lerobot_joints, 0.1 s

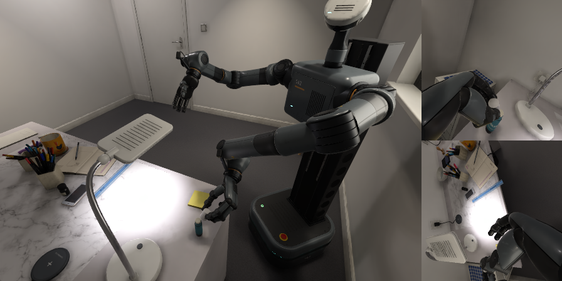R joints 42 60 -15 95 -96 72 -57, 631 -152 341, 38 90 -21, 38 -36 -85, 50, tips 16 13 124, 27 79 125, 6 80 124, -16 80 121. L joints 88 43 -107 93 -145 95 18, 636 210 102, 86 11 -49, 10 -99 -4, 17, tips 17 -30 123, 25 -64 125, 6 -62 125, -14 -43 56. Torso joints 575. Camera 747 589 647, -26 -79 -56, -95 33 -2
{"right_j1.pos": 41.6, "right_j2.pos": 60.2, "right_j3.pos": -14.7, "right_j4.pos": 94.8, "right_j5.pos": -95.5, "right_j6.pos": 72.4, "right_j7.pos": -56.5, "right_grip.pos": 52, "right_thumb_x.pos": 16.3, "right_thumb_y.pos": 13.5, "right_thumb_z.pos": 123.7, "right_index_x.pos": 26.5, "right_index_y.pos": 79.4, "right_index_z.pos": 124.7, "right_middle_x.pos": 5.6, "right_middle_y.pos": 80.0, "right_middle_z.pos": 124.4, "right_ring_x.pos": -15.6, "right_ring_y.pos": 80.4, "right_ring_z.pos": 120.9, "left_j1.pos": 88.4, "left_j2.pos": 42.6, "left_j3.pos": -107.3, "left_j4.pos": 92.8, "left_j5.pos": -144.5, "left_j6.pos": 95.1, "left_j7.pos": 18.5, "left_grip.pos": 17, "left_thumb_x.pos": 17.0, "left_thumb_y.pos": -30.2, "left_thumb_z.pos": 123.2, "left_index_x.pos": 25.1, "left_index_y.pos": -64.3, "left_index_z.pos": 124.8, "left_middle_x.pos": 5.6, "left_middle_y.pos": -62.2, "left_middle_z.pos": 124.7, "left_ring_x.pos": -13.5, "left_ring_y.pos": -42.6, "left_ring_z.pos": 56.4, "t1.pos": 575.2}

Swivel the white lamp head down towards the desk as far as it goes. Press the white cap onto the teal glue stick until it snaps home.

{"right_j1.pos": 41.6, "right_j2.pos": 60.2, "right_j3.pos": -14.6, "right_j4.pos": 94.8, "right_j5.pos": -95.5, "right_j6.pos": 72.4, "right_j7.pos": -56.5, "right_grip.pos": 52, "right_thumb_x.pos": 16.3, "right_thumb_y.pos": 14.2, "right_thumb_z.pos": 123.7, "right_index_x.pos": 26.2, "right_index_y.pos": 79.6, "right_index_z.pos": 124.7, "right_middle_x.pos": 5.6, "right_middle_y.pos": 79.4, "right_middle_z.pos": 124.3, "right_ring_x.pos": -15.8, "right_ring_y.pos": 81.3, "right_ring_z.pos": 120.9, "left_j1.pos": 87.9, "left_j2.pos": 41.4, "left_j3.pos": -107.2, "left_j4.pos": 90.0, "left_j5.pos": -145.0, "left_j6.pos": 94.2, "left_j7.pos": 17.6, "left_grip.pos": 2, "left_thumb_x.pos": 21.0, "left_thumb_y.pos": -58.5, "left_thumb_z.pos": 112.1, "left_index_x.pos": 24.1, "left_index_y.pos": -48.1, "left_index_z.pos": 119.5, "left_middle_x.pos": 5.6, "left_middle_y.pos": -47.2, "left_middle_z.pos": 117.7, "left_ring_x.pos": -13.3, "left_ring_y.pos": -41.8, "left_ring_z.pos": 57.1, "t1.pos": 575.3}
